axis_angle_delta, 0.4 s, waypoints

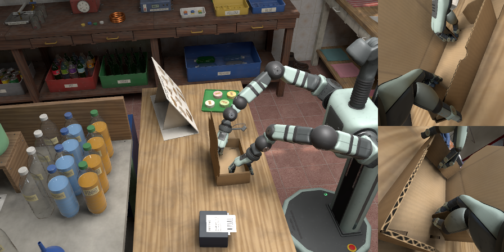R 625 -75 835, 14 -5 -99, 47 88 3, 0, tips 13 33 103, 18 43 104, 3 42 104, -10 42 101. L 551 87 863, -6 14 -99, -95 28 10, 77, tips 12 6 105, 17 -82 106, 3 -85 106, -8 -84 101. Base. Camera 831 1120 2069, -4 -75 -65, -99 9 -5

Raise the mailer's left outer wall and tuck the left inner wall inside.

right position: -0.2 -0.5 -2.2; rotation: -0.56 0.83 -0.03 1.5; thumb: 0.2 2.0 -0.9; index: -0.1 -1.0 -0.5; middle: 0.1 -0.4 -0.2; ring: 0.0 -0.1 0.0
left position: -0.1 1.2 -0.9; rotation: 0.38 0.21 0.90 1.0; gripper: 7.2; thumb: 0.0 -0.4 0.2; index: 0.0 -0.2 0.0; middle: 0.0 0.0 0.0; ring: -0.3 0.3 0.0
base: 0.0 0.0 0.0
